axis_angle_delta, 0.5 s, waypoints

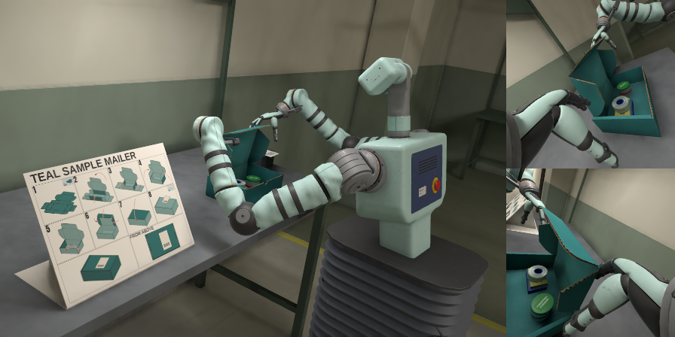R 633 -48 978, -15 34 -93, 71 69 14, 81, tips 12 -11 103, 18 89 104, 3 89 106. L 548 267 942, -1 -32 -95, -73 65 -21, 81, tips 13 11 103, 18 -89 104, 3 -90 106. Base. Camera -469 1346 1441, 60 -74 -32, -74 -66 14

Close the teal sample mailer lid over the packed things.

right position: -1.2 1.5 1.4; rotation: -0.42 0.14 -0.90 12.6; gripper: 8.0; thumb: 0.0 0.0 0.0; index: 0.0 0.0 0.0; middle: 0.0 0.0 0.0
left position: -0.2 -1.9 0.0; thumb: 0.0 0.0 0.0; index: 0.0 0.0 0.0; middle: 0.0 0.0 0.0
base: -0.1 -0.1 0.0
